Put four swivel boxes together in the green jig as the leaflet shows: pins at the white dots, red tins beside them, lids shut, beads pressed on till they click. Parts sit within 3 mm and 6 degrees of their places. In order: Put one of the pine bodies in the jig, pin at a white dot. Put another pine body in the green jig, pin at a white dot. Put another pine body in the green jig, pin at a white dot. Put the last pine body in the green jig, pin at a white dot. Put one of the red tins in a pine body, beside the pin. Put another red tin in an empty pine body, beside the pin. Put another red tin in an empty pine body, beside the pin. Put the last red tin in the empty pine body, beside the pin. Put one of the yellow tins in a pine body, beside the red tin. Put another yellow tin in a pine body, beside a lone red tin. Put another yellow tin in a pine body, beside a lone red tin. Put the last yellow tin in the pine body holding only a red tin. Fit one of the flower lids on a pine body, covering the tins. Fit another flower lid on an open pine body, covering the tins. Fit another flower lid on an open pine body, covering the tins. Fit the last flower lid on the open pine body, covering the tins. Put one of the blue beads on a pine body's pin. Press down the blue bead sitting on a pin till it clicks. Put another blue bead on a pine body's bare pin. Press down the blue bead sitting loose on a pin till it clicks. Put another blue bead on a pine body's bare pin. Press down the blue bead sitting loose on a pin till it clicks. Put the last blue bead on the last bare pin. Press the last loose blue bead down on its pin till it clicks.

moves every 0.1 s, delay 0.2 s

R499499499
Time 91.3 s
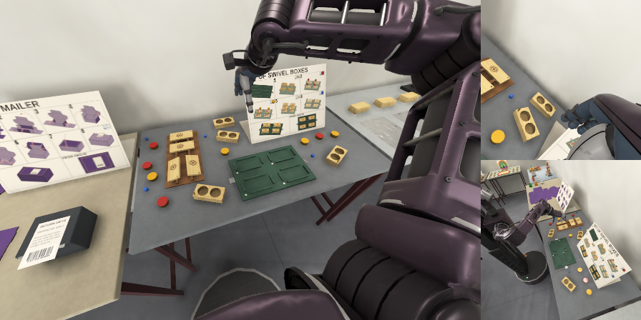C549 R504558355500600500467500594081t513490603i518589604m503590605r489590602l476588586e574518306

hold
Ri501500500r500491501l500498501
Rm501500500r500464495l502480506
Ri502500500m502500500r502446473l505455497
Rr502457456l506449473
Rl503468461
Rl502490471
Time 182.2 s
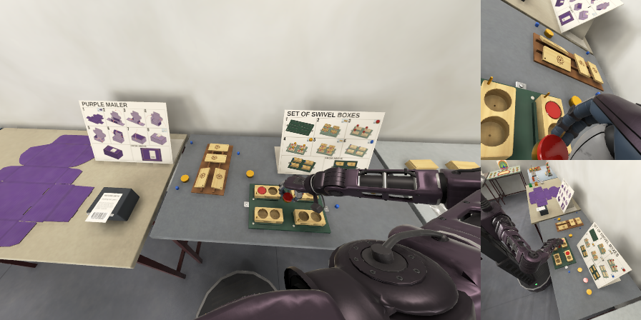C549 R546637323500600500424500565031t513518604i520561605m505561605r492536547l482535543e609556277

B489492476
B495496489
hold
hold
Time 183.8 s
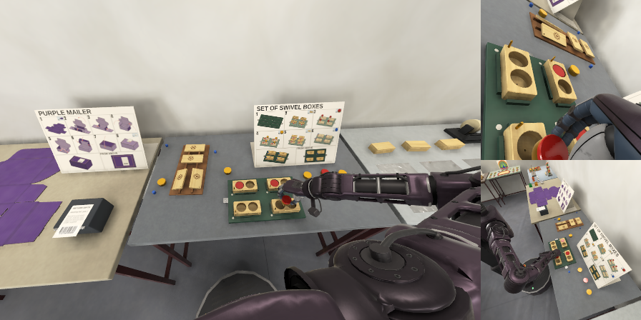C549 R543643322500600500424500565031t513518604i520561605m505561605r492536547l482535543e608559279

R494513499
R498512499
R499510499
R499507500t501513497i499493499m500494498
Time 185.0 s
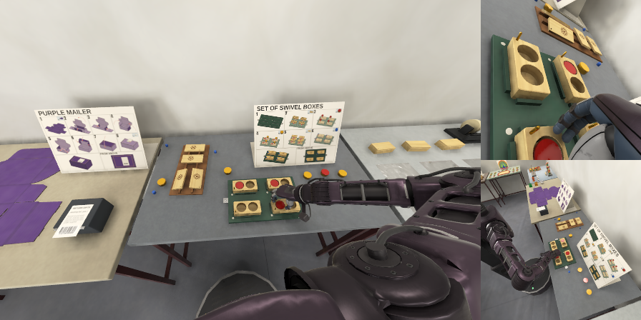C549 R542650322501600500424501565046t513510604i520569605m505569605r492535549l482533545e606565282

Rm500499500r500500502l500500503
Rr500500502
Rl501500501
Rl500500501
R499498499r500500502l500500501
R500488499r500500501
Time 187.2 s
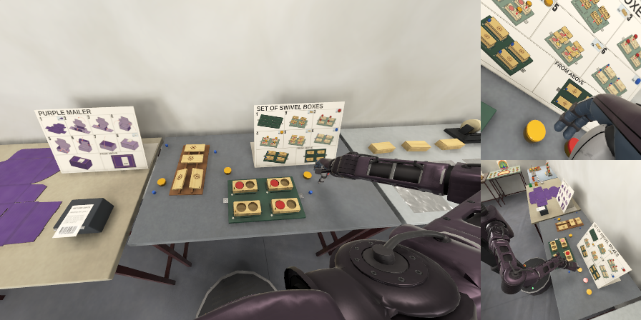C549 R589637350500600499529501596051t513508604i520571605m505571605r492534555l482533550e609556277

R529506519501521499500
R523509515500518499500
R518512512500514500500
R512515508500509500500
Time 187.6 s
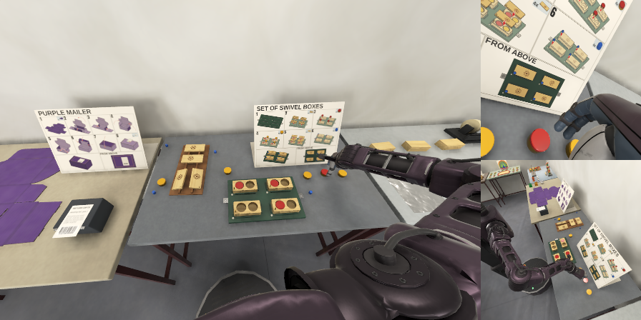C549 R600639357500600500556500583051t513508604i520571605m505571605r492534555l482533550e606561283

R506516504500505499500
R502510501
hold
R499500499
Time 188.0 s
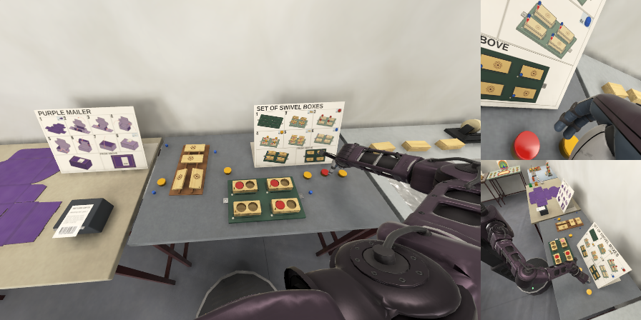C549 R605645360500600499565501576051t513508604i520571605m505571605r492534555l482533550e603566286

hold
R499501501
R498507509501501500500e493506510
R497515516
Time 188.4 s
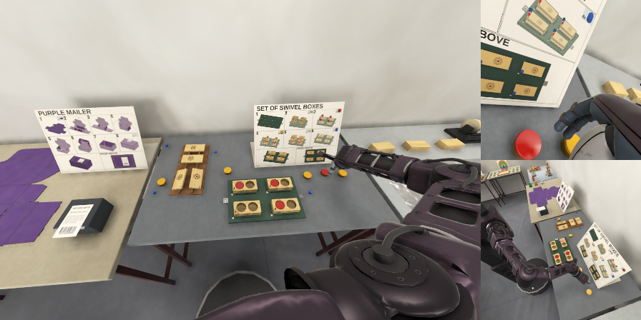C549 R605646361500600500565500576051t513508604i520571605m505571605r492534555l482533550e603566286

R497519515
R498521508
R499518503
R499514500
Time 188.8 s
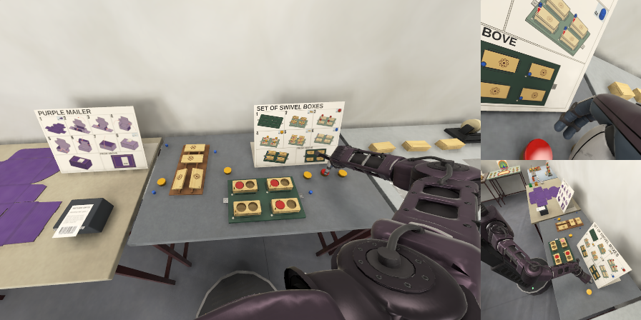C549 R605653366500600500566500575051t513508604i520571605m505571605r492534555l482533550e598572292

R499507499
hold
hold
Rt500507500i500494500m500494500
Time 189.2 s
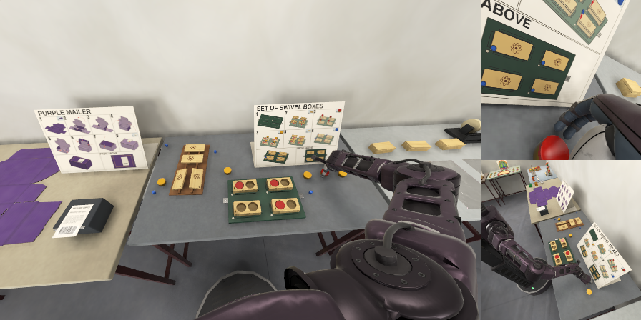C549 R605658366500600500566500575051t513508604i520571605m505571605r492534555l482533550e596574293

Rt500503500i500499500m500499500
Rt500508500i499496500m500497500r500500499l500500499
Rt500504500i500495500m500495500r500500501l501500500
Rt500504500m500495500r500500501
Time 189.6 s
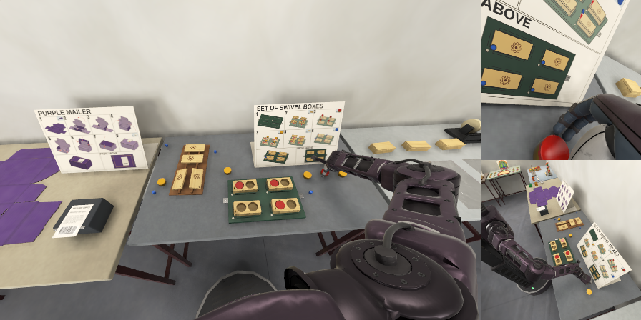C549 R605658366500600500566500575043t513512604i520568605m505569605r492534555l482533550e596574293

Rt500503500i500495500m500495500
Rt500504500i500496500m500495500
Rt500505499m500498499r500500499
Rt501512498i499495499m500495499r500500497l500500498
Rt501518496i499492499m500493498
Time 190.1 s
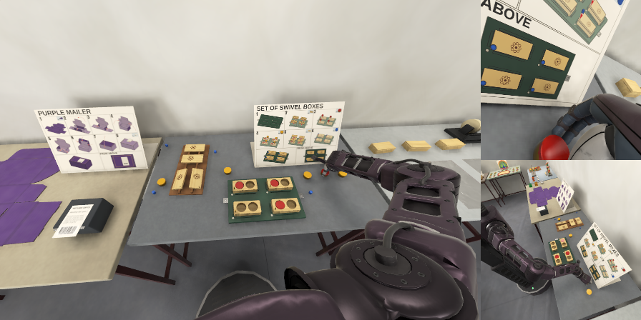C549 R605658366500600500566500575033t513516605i520562605m505562605r492534556l483533550e596574293

Rt501516496i499492498l500500498
Rt501518496i499490498m500490497r500500498l500500498
Rr500500498
Ri499490498r500500498l501500498
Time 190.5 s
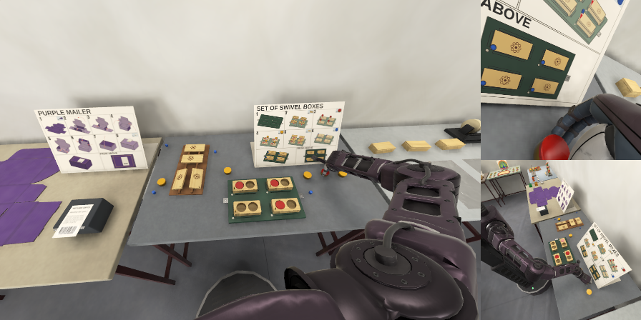C549 R605658366500600500566500575031t513518604i520561605m505562605r492534553l482533548e596574293

Rr500500498l501501498
hold
Rr500500498l500500498
hold
hold
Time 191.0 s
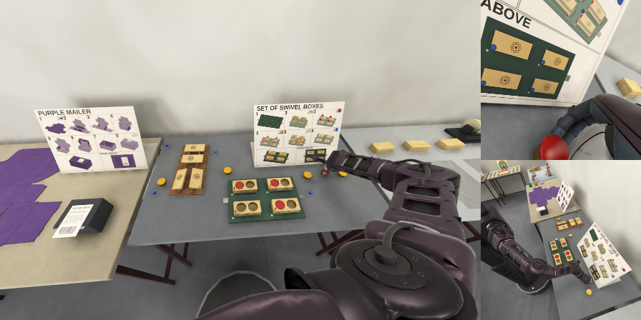C549 R605658366500600500566500575031t513518604i520561605m505561605r492534549l483533544e596574293

Rt501517496i499491498m500492498r499501498l500501499
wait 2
R499487499
R498473499500499500500
R493462496500496500500
R486459492500492500500t502516496r500501499l500501499
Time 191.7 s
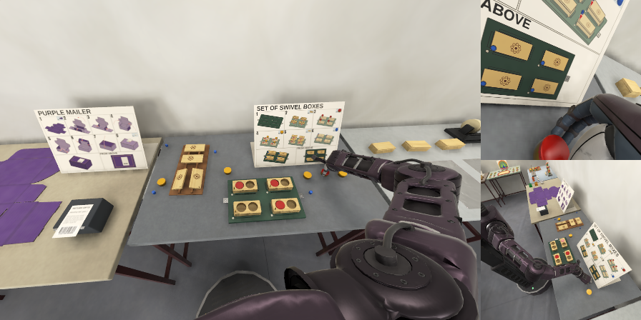C549 R605654366500600500566500575031t512518604i520561605m505562605r491534548l482534543e598571291

R473465487500486500500
R462474482500480500500
R455486479499476500500r500501500
R453494477499475501500
